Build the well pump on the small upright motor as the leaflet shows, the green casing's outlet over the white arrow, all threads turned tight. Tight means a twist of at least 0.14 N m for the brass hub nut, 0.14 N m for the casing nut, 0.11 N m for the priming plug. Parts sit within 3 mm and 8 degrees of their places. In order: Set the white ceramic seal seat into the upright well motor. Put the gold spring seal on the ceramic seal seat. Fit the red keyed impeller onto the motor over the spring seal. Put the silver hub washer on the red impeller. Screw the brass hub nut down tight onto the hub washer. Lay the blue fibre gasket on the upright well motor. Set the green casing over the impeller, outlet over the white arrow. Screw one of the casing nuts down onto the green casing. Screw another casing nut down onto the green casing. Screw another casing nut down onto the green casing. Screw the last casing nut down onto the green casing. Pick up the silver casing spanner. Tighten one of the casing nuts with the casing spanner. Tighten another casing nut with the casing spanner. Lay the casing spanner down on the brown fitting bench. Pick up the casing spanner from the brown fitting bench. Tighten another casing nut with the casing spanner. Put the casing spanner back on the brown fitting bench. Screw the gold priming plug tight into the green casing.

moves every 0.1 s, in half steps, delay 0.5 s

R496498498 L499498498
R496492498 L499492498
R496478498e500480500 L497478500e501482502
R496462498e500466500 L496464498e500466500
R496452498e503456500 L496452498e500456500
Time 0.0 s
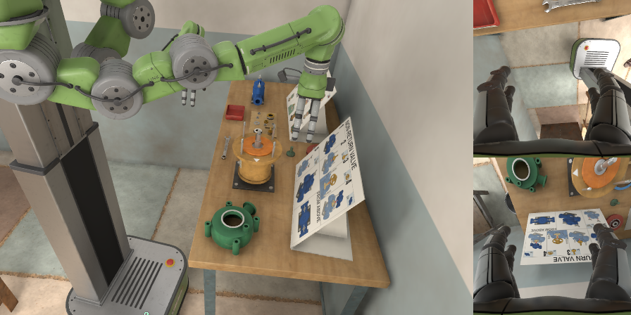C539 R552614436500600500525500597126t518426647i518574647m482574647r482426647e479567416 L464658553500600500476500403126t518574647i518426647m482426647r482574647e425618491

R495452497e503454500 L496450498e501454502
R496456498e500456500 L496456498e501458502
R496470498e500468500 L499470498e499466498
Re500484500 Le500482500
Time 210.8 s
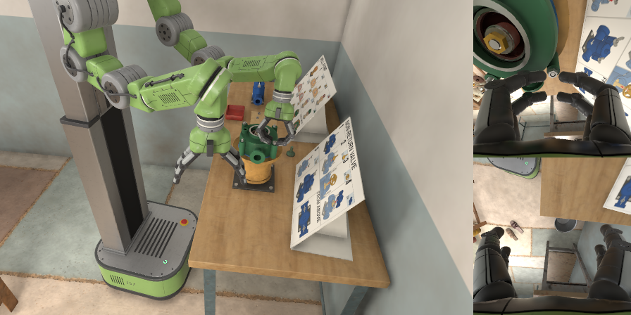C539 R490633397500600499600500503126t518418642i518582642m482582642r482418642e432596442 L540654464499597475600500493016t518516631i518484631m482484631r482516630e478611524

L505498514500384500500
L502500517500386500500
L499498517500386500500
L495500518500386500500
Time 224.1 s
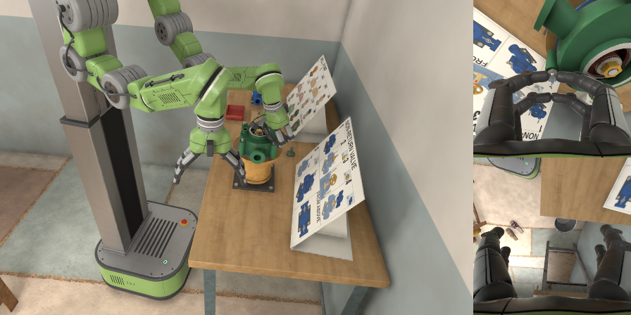C539 R490633397500600499600500503126t518418642i518582642m482582642r482418642e432596442 L545656470529595508473500596007t519512630i518488630m482492628r482507628e472615518

L486504496499618498500
L484504500499618498500
L484504503497618497500
L484504506499618498500
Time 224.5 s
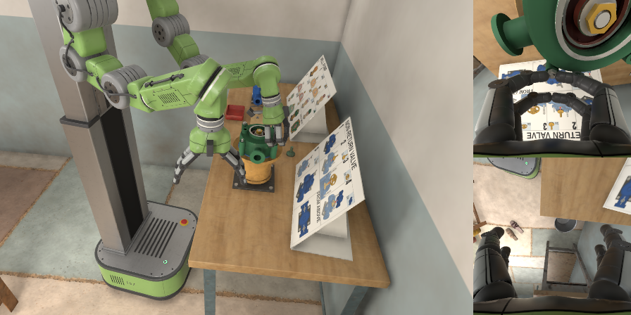C539 R490633397500600499600500503126t518418642i518582642m482582642r482418642e432596442 L544656466525595482556501583007t519511630i518488631m482493628r482507628e472617525

L484504509499618498500
L485504510497618500500
L488504513497618500500
L490504516499618498500
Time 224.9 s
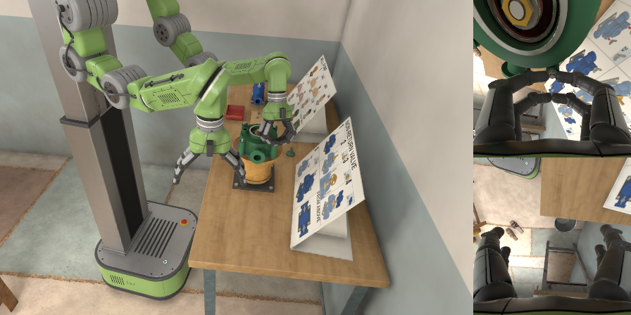C539 R490633397500600499600500503126t518418642i518582642m482582642r482418642e432596442 L541656464503595469600500510007t519511630i518488630m482493628r482507628e478613526

L493504517499618498500
L495504518499618498500t500495498i500508496m500502499r500498499
L497502518499618498500
L499500517500616500500t500493496i500510495m500504498r500496498
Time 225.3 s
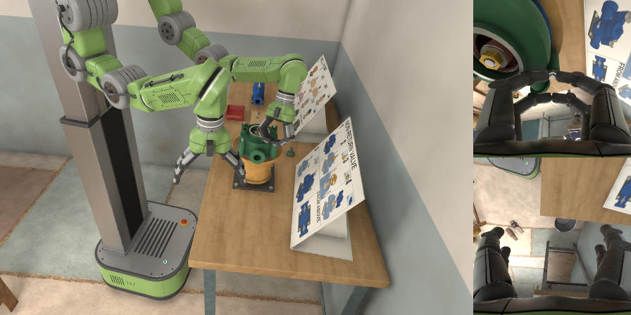C539 R490633397500600499600500503126t518418642i518582642m482582642r482418642e432596442 L537656465478595478572500430007t519512630i518488631m482493628r482507628e487602520

L500500518500616500500e498462464
L500500516499608498500t500493496i500510494m500505498r500495498
L498500513500568500500
Lm500504498r500496498
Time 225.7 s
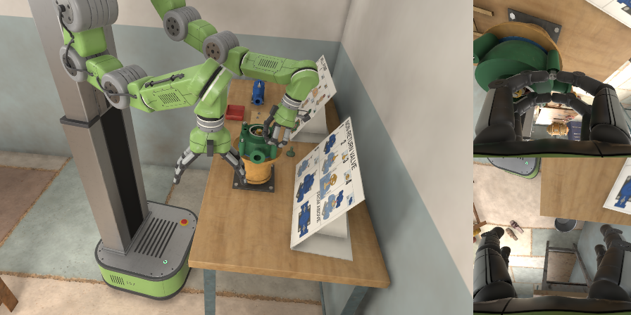C539 R490633397500600499600500503126t518418642i518582642m482582642r482418642e432596442 L536656469470595502492499400009t519513631i518488631m482493628r482507628e493588512

L497502508500504500500
Lt500494497m500503498r500497498
Lt500495498i500508496m500502499
L495502507t500498499i500503499m500501500r500499500
